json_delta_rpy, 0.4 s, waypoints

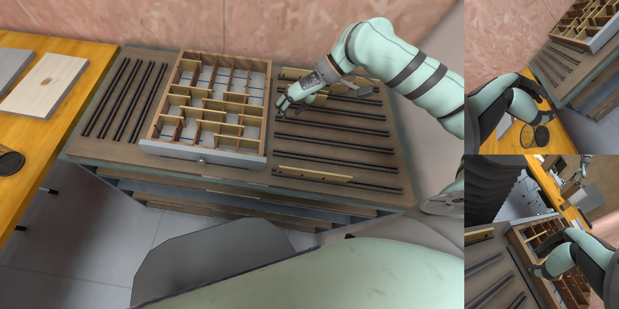R 401 -272 165, 1 0 -100, 8 100 0, 25, tips 13 21 104, 18 58 105, 4 58 105. L 403 390 228, 0 0 -100, -90 43 0, 25, tips 13 -20 104, 18 -58 105, 3 -58 105. Base. Camera 123 -19 587, 42 -15 -89, -27 -96 4

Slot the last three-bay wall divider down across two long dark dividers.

{"right": {"position": {"x": -67.9, "y": -7.9, "z": -16.6}, "rotation": {"roll": 0.0, "pitch": 0.3, "yaw": 36.0}, "grip": 0.31, "thumb": {"thumb_x": 0.1, "thumb_y": 0.3, "thumb_z": 0.0}, "index": {"index_x": 0.0, "index_y": 0.5, "index_z": 0.0}, "middle": {"middle_x": 0.0, "middle_y": -0.3, "middle_z": 0.0}}, "left": {"position": {"x": 0.0, "y": -0.1, "z": 0.0}, "rotation": {"roll": 0.1, "pitch": 0.0, "yaw": 0.0}, "grip": 0.32, "thumb": {"thumb_x": 0.0, "thumb_y": -0.1, "thumb_z": 0.0}, "index": {"index_x": 0.5, "index_y": 0.1, "index_z": -0.1}, "middle": {"middle_x": -0.5, "middle_y": -0.1, "middle_z": 0.0}}, "base": {"forward": 0.0, "left": -0.1, "turn_left": 0.0}}
